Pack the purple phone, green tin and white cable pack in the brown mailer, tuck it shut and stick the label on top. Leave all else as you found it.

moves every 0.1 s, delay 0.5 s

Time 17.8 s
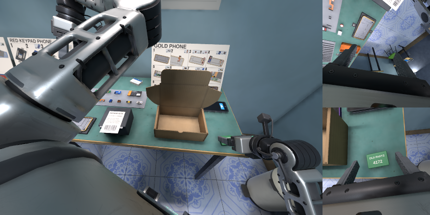C546 R574611308497580560600500505092e578598210 L420549347471586457527464411093e490513323 E528548

L495498499500498503500
L490495497499495506500
L484492495498493509500
L479489494498490513500
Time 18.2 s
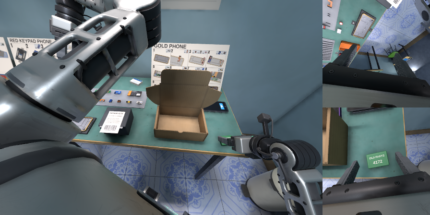C546 R574611308497580560600500505092e578598210 L420549347470585456527464411093e490513323 E528548

L475485492497488517500e489517509
L473480490497486520500e484522512
L471475488497484524500e483524511
L471470487496483528500e479526511
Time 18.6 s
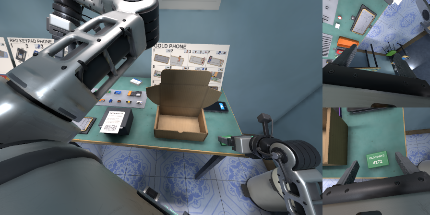C546 R574611308497580560600500505092e578598210 L417547346468583454534465413093e489514324 E528548

L474464487495482533500e477529511
L478459488495482537500e475531508
L484454489494483541500e472530507
L493451492494483546500e470533504
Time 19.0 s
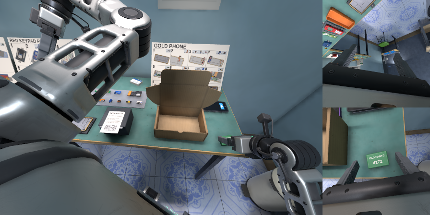C546 R574611308497580560600500505092e578598210 L406540342457571444558475423093e483520328 E528548

L503449498493485550500e465534502
L514451504491488554500e463535499
L526456511490491558500e462533496
L537464519488494561500e460531492
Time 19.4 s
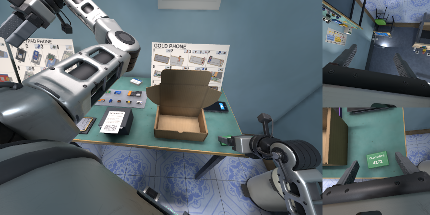C546 R574611308497580560600500505092e579598210 L395523337445541427582508443093e474532332 E528548

L547474525485496563500e456528489
L555480521481492562500e450524485
L563483511481481557500e445515483
L567490505486472552500e444505481
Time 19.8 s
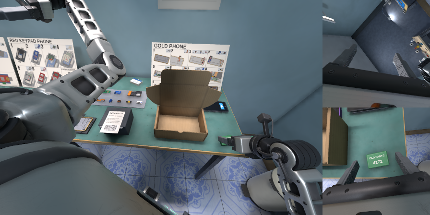C546 R574611308497580560600500505092e579598210 L398502337450490414564563455093e459546333 E528548

L566503508491471548500e446495481
L558514513493475545500e450487481
L547524515494479541500e455481482
L537533516495481539500e459477481
